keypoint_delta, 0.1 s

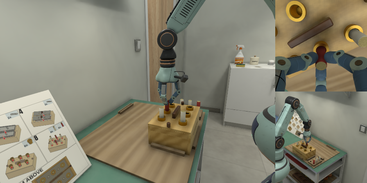R 115 240 608, 0 100 1, -100 0 -3, 13, tips 0 -14 146, 13 7 146, -13 7 146. Base. Camera 399, -2 30 95, 100 5 0

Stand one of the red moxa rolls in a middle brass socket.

R500510500487500500513500500t500507496i491495495m510495494 B500500500
